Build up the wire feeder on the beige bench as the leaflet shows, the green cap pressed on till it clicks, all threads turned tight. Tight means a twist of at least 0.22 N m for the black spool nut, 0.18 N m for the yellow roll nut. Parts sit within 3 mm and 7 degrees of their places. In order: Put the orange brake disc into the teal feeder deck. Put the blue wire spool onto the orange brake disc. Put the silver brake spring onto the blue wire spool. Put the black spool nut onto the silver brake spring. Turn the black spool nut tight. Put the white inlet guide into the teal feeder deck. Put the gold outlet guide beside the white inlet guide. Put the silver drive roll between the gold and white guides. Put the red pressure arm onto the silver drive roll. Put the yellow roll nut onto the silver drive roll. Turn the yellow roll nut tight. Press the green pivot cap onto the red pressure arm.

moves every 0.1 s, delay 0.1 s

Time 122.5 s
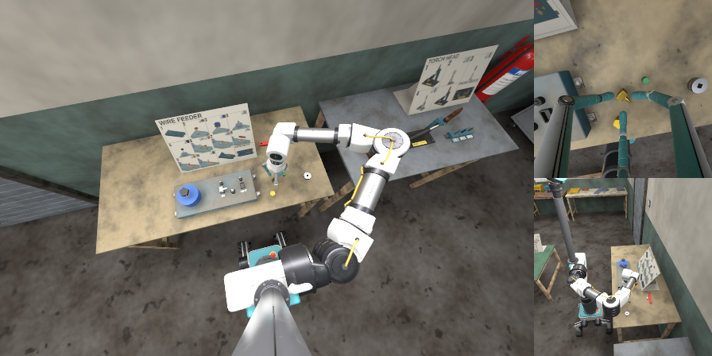C569 R510729338499600500587501451038t500475699i522513699m478513699e595635325

hold
R499506500500495500500
R498513500500491500500
R498518500500492500500
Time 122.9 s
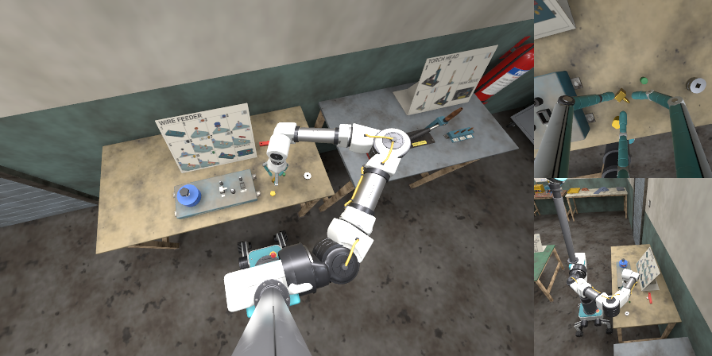C569 R511730338500600500588500453038t500475699i522513699m478513699e595636326

R498517500
R499514499
R499511499
R499509499
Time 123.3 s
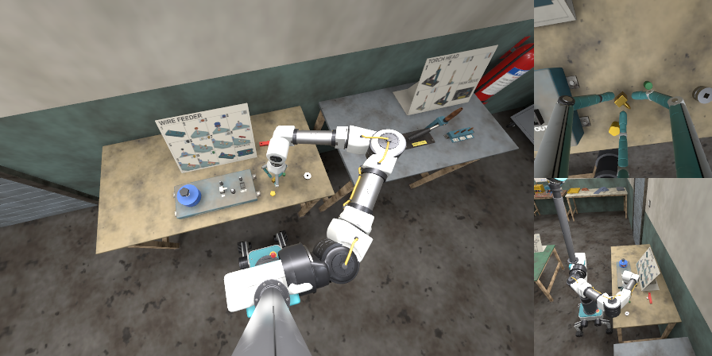C569 R510735339500600500591500458038t500475699i522513699m478513699e595638326

R499506499
hold
R500501499
hold
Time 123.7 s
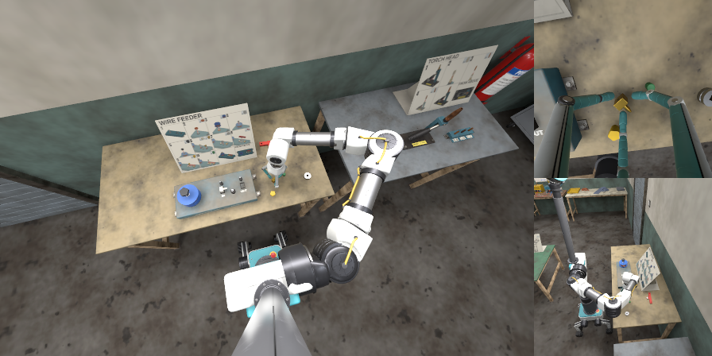C569 R510738339500600500591500458038t500475699i522513699m478513699e594640327

hold
hold
Rt500502500i498499500m501499500
Rt500504500i496498500m503498500
Ri496498500
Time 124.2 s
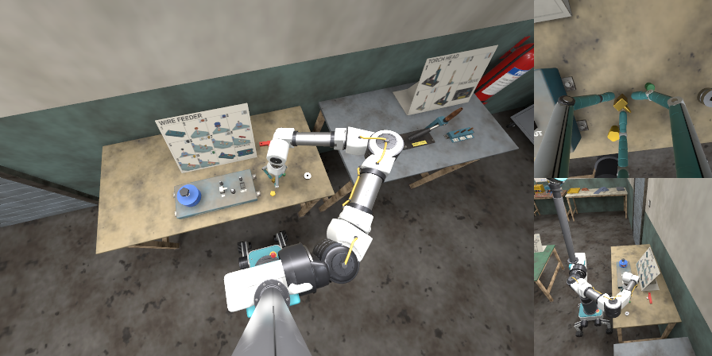C569 R510738339500600500591500458034t500477699i520512699m479512699e594640327

Rt500504500i496498500m503498500
Rt500504500i496498500m503498500
Ri496498500m503498500
Rt500504500i496497500m503498500
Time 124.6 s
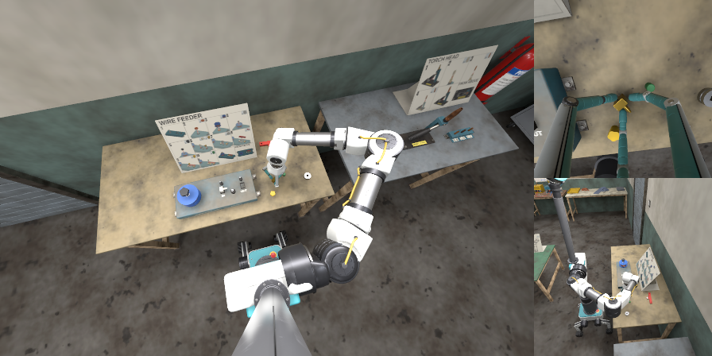C569 R510738339500600500591500458024t500482699i515509699m483510699e594640327

Rt500504500i496497500m503498500
Ri496498500m504498500
Rt500499500i499500500m500501500
Rt500506498i491495497m508496497
Rt500514495i483490492m517490493
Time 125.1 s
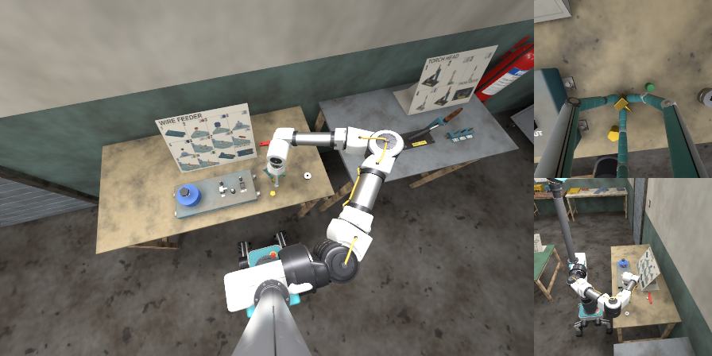C569 R510738339500600500591500458020t500484699i513507700m484509699e594640327

Rt500519493i476486489m524486490
R499496498t500517494
R499494498
R499491499m523487490
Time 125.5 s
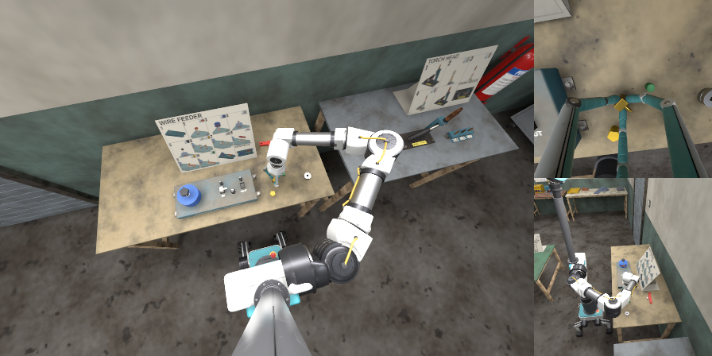C569 R510738338500600500591500458015t500487698i511506699m486508699e594639326

R499489499i477488490
R499482499
R497475498500501500500
R489472496500508500500e495486500
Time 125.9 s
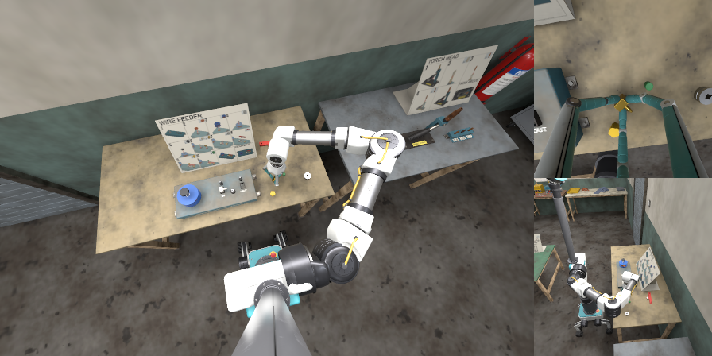C569 R510735338500600500591500458015t500487698i511506699m486508699e595638326

R480474494500519500500e487484504
R470480491500535500500e476484509
R464485490500550500500e468487512
R461489489500559500500e464488513
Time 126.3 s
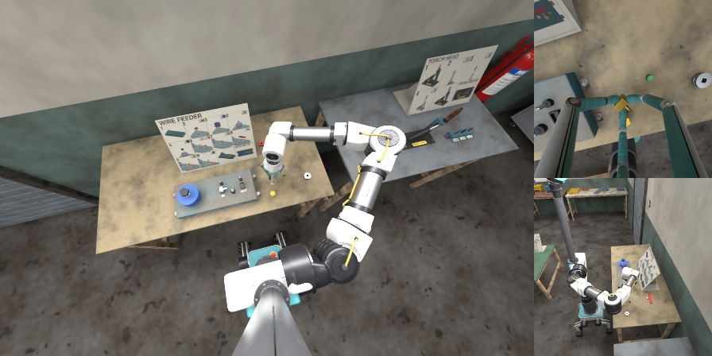C569 R503726337500600500576500436015t500487698i511506699m486508699e587632328

R460490489500563500500e465489511
R461491488500565500500e463486509
R461491488500565500500
R461491488500565500500
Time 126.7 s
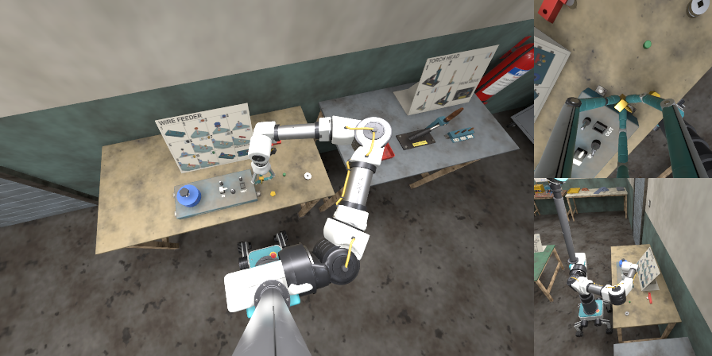C569 R491723333500600500514500401015t500487698i511506699m486508699e574626332

R460491488500565501500
R460491488500565501500e462484502
R461491488500563501500
R466492490500551500500i477489490m524488490
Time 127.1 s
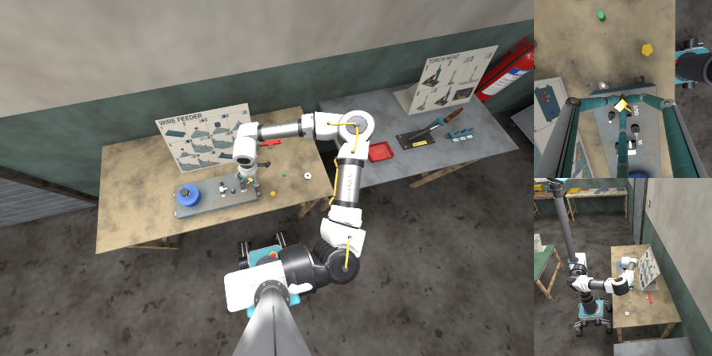C569 R477720330500600500442500419015t500487698i511506699m486508699e560621333

R473493492500536500500
R484495495500520500500
R492497496
R498498498500503501500
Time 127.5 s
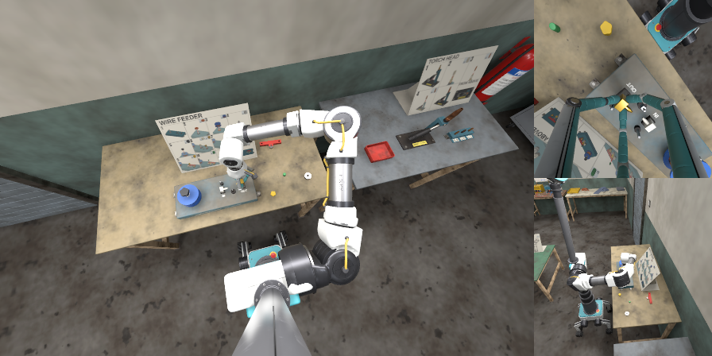C569 R470718328500600500414500449015t500487698i511507699m486508699e554618333

R499499499
hold
hold
R498504496506502496500
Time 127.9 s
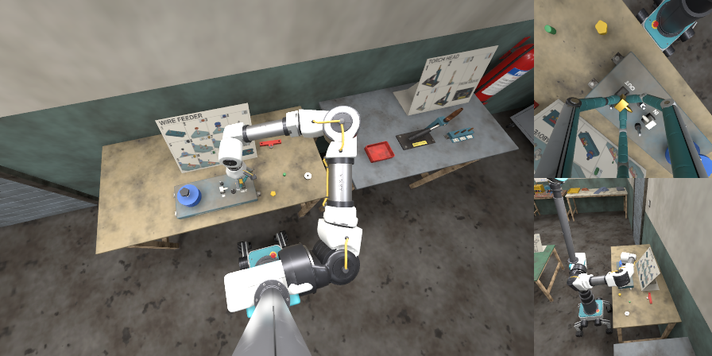C569 R469718327499600500413500450015t500487698i511507699m486508699e554619333

R497510494512504492500
R496514491517505488500
R495514492518506488500
R497510495514504492500
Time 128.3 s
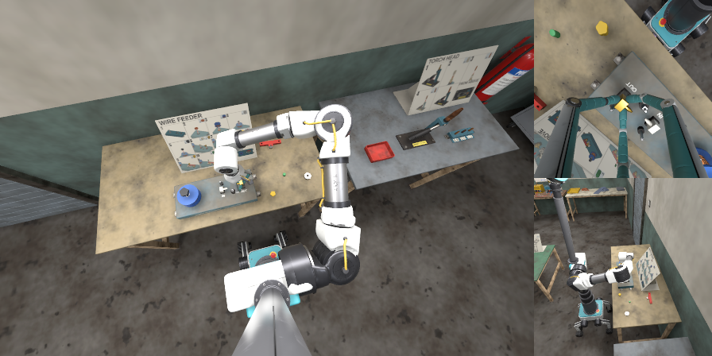C569 R469722327509599513412514455015t500487698i511507699m486508699e539613330

hold
hold
R501499499
hold
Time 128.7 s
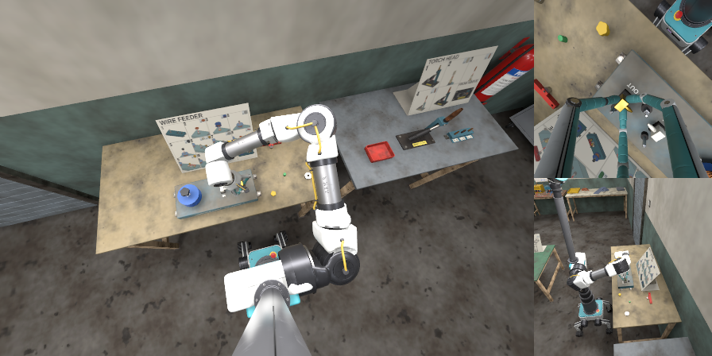C569 R470724327514597522412522459015t500487698i511507699m486508699e535611329

hold
R499500499
R499503499
R499504499500500499500
R499505498
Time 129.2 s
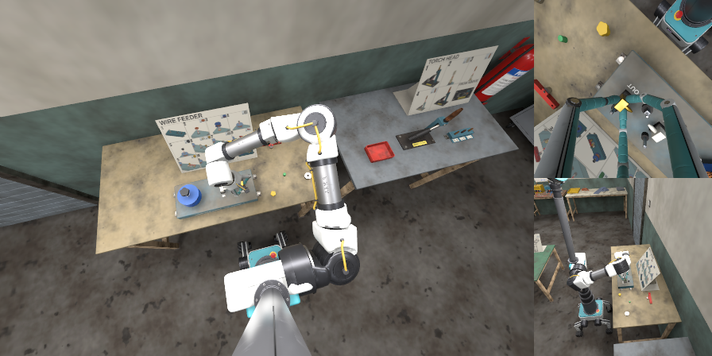C569 R469725327514597522412522459015t500487698i511507699m486508699e535612329

R498503497
R498502495
R497500494
R496499493
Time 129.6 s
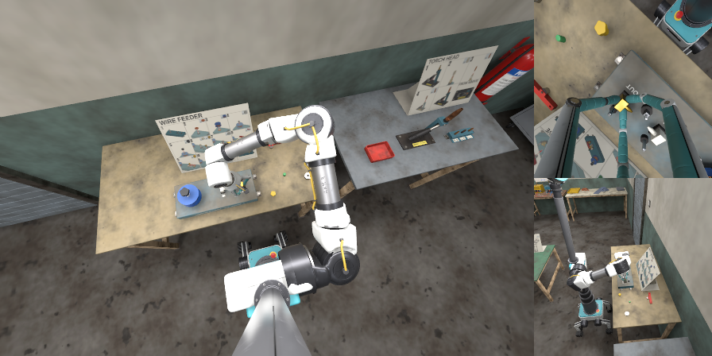C569 R469726326515596522412523459015t500487698i511507699m486508699e533612329

R497499495497500502500
R499499499493500505500t500515495i477490490m525489490
R502499501489500508500
R503500503487500509500
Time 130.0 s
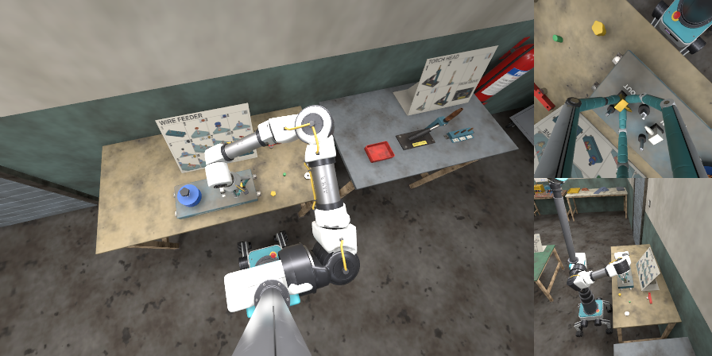C569 R469726326512598518411519458015t500487698i510506699m486508699e538615331

R502500503487500509500
R502501503488500508500
R502502502491500506500
R501502502
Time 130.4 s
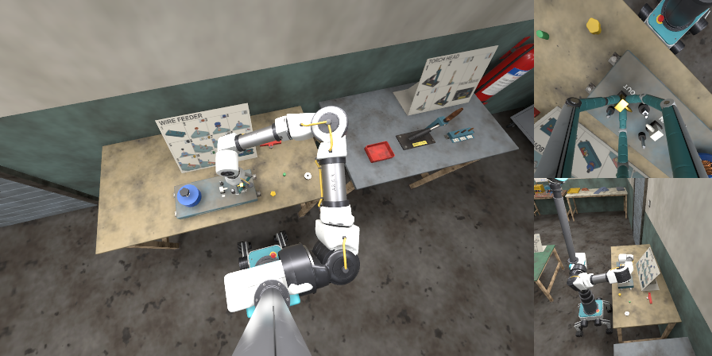C569 R469727326503600504410504457015t500487698i510506699m486508699e549621334

R501502501
R500503500
R500503500
R500502500
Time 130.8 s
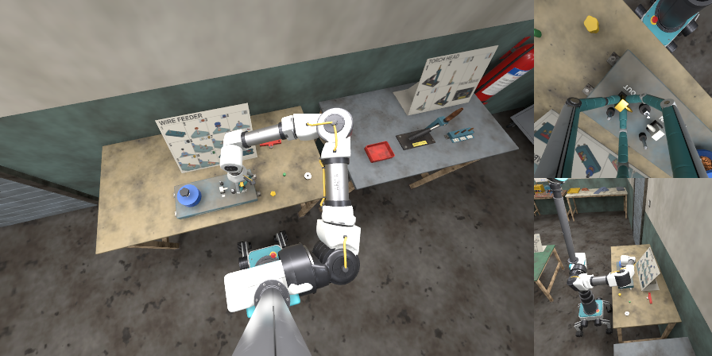C569 R469728327501600501410501456015t500487698i510507699m486509699e551623335

hold
hold
R500501500t500507498i488495496m513494496
Rt500499500i499500500m500499500
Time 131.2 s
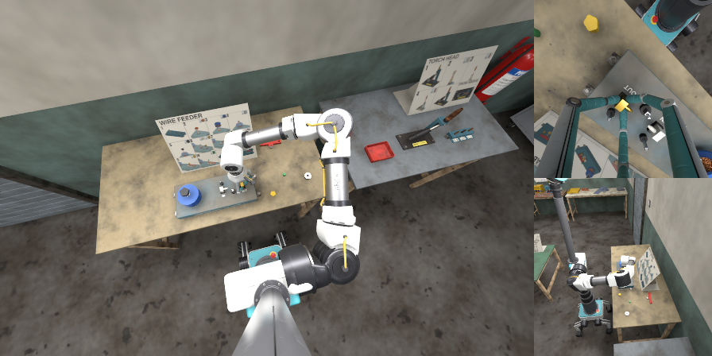C569 R469728327500600501410501456015t500487698i511507699m486509699e551623335

Ri501500500m499500500
Rt500499500i501501500m499501500
R499500499t500498500i501501500m499501500
R499499499500500500500t500497500i501501500m498501500
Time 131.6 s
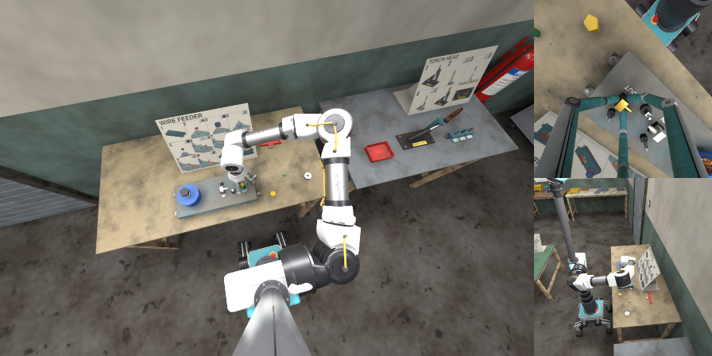C569 R470729327501600500410501456019t500486698i513507699m484510699e551623335

Rt500491500i510506499m491504500
Rt500485501i514508500m484508500
Rm489506500
Rt500493501m497502501
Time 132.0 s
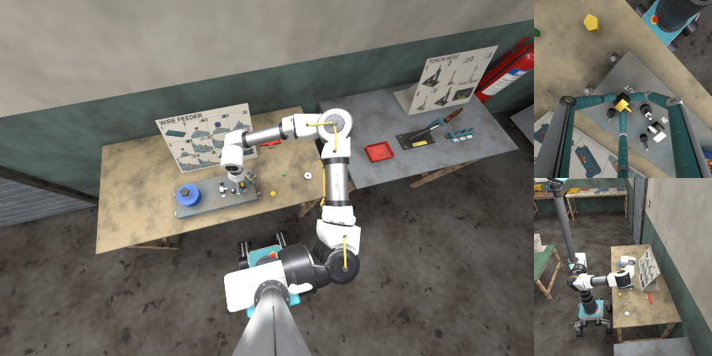C569 R469729327500600500410501456046t500472699i524514699m472516699e551623335

hold
Rt500499500
R499493499i501500500
R499483499
